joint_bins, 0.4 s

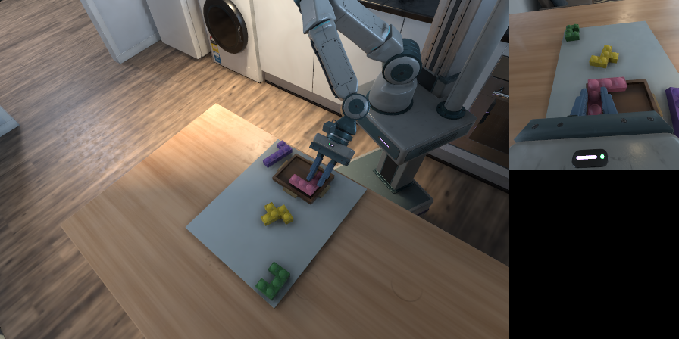R joints 36 48 78 140 46 -50 111, 504 221 66, 71 34 -62, 42 -91 -1, 24. Torso joints 507. Base. Camera 784 630 783, -15 -58 -80, -91 40 -12

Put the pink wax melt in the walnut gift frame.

125 135 121 130 118 123 131 0 128 128 128 128
